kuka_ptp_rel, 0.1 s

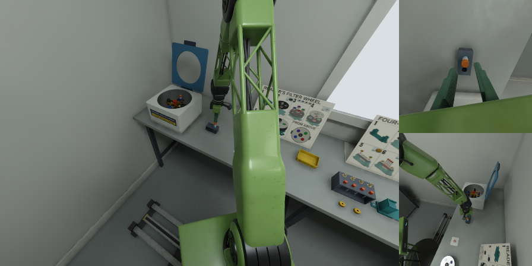R joints 7 40 116 0 24 106, 761 -91 110, 0 0 -100, -91 41 0, 37. Torso joints 672. Base. Head -12 46. Camera 19 178 794, 68 -14 -72, -21 -98 0

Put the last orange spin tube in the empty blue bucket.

PTP_REL {A1 0.05, A2 1.03, A3 0.01, A4 0.10, A5 -1.02, A6 -0.14}
GRIP(32.9)
